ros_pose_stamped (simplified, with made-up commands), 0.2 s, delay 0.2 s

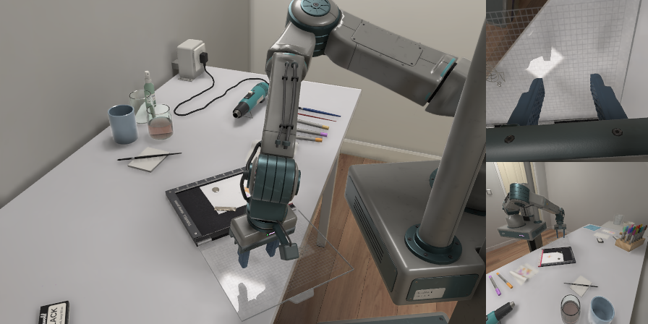R 18 433 811, 21 7 -97, -38 93 -1, 50. Camera -556 511 1428, 82 -7 -57, -9 -100 0
pose: {position: {x: 0.0183, y: 0.4326, z: 0.8112}, orientation: {x: -0.192, y: 0.975, z: 0.016, w: 0.112}}
gripper: {position: 0.0500}

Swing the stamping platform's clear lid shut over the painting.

pose: {position: {x: -0.0052, y: 0.4109, z: 0.8073}, orientation: {x: -0.191, y: 0.971, z: 0.026, w: 0.143}}
